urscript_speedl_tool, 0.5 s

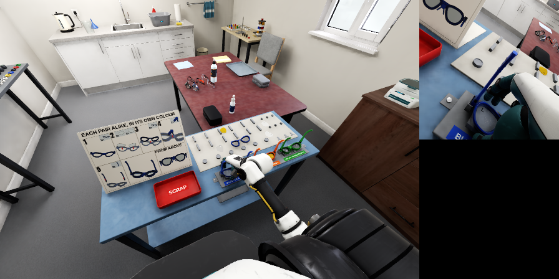R 87 683 413, -19 98 -3, -51 -7 86, 53, tips 15 13 124, 24 81 126, 6 81 125, -10 40 66, -22 40 59. Base. Head -23 47. Camera 714, 0 73 68, 100 0 0

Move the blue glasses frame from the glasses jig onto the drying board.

speedl(in_tool([0.000, 0.000, 0.000, 0.00, 0.00, 0.00]), a=5)
rq_move(152)
set_thumb([0.000, 0.014, 0.000])
set_index([0.000, -0.019, 0.000])
set_middle([0.000, -0.017, 0.000])
set_ring([0.000, 0.000, 0.000])
set_little([0.000, 0.000, 0.000])
set_base([0.000, 0.000, 0.000])
set_head([0.00, 0.00])
